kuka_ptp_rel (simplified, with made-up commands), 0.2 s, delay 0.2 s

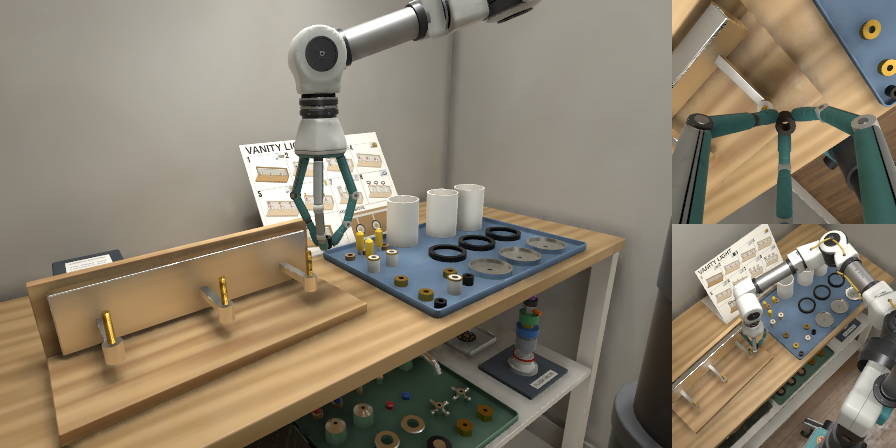R joints 83 37 -104 92 -97 72 49, 501 -107 136, 0 0 -100, -99 -14 0, 16, tips 0 -13 199, 13 8 199, -13 8 199. Torso joints 516. Base. Camera 36 349 369, 66 -69 -30, -73 -68 -3

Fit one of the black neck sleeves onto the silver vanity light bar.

PTP_REL {A1 0.59, A2 -0.89, A3 -0.09, A4 -0.89, A5 0.75, A6 0.23, A7 -8.18}
GRIP(1.1)
